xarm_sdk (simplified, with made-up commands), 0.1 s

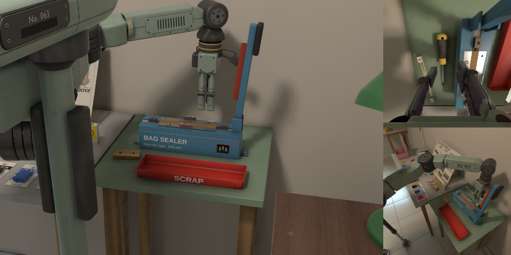R 835 -139 121, -1 0 -100, -99 -12 1, 45. Base. Camera -449 -498 642, 87 27 -41, 31 -95 3
arm.set_servo_cartesian([835.3, -139.1, 121.0, 179.7, 0.3, -82.8])
arm.set_gripper_position(317)
base.move(0.0, 0.0, 0.0)

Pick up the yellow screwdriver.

arm.set_servo_cartesian([848.6, -162.4, 90.5, 180.1, 0.1, -82.9])
